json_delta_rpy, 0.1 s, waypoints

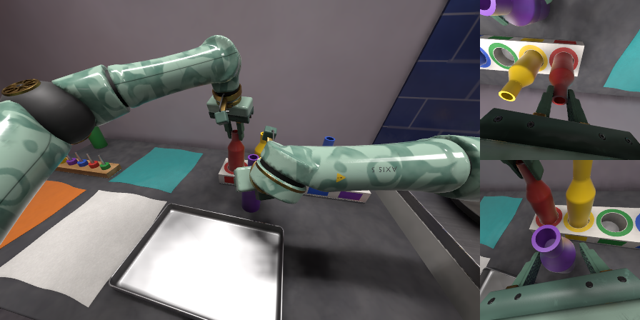R 546 48 950, 65 27 -71, 38 -93 0, 73. L 664 119 1022, 34 -5 -94, 17 99 0, 25. Base. Camera 224 17 1237, 81 16 -57, 20 -98 0

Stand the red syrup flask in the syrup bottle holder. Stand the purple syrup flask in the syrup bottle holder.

{"right": {"position": {"x": 0.0, "y": -0.1, "z": 0.1}, "rotation": {"roll": 0.2, "pitch": -0.4, "yaw": -0.3}}, "left": {"position": {"x": -0.2, "y": -0.1, "z": -1.2}, "rotation": {"roll": 0.0, "pitch": -0.2, "yaw": 0.6}, "grip": 0.00}, "base": {"forward": 0.0, "left": -0.6, "turn_left": 0.0}}
